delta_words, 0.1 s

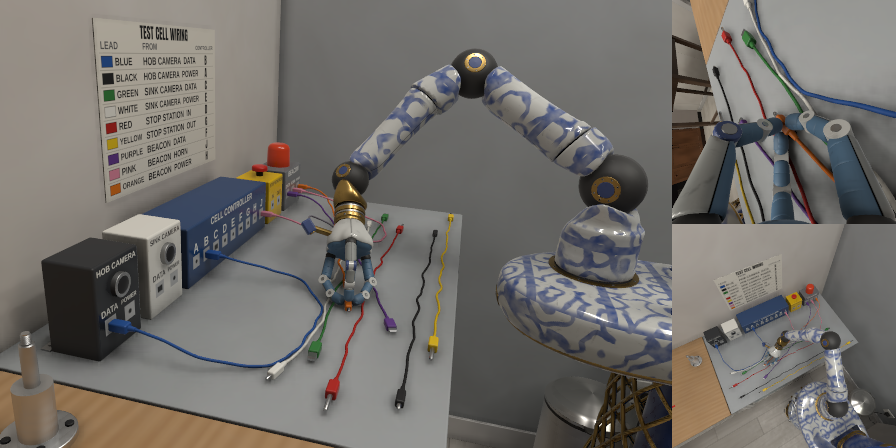R 49 418 847, 1 67 -74, -1 74 67, 9, tips 0 -11 143, 13 3 143, -13 3 143. Base. Camera 433, 2 32 95, 100 -7 0

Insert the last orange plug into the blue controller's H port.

R right 0 tipaway 0 open 23t500489505i509511506m491511506 B500500500
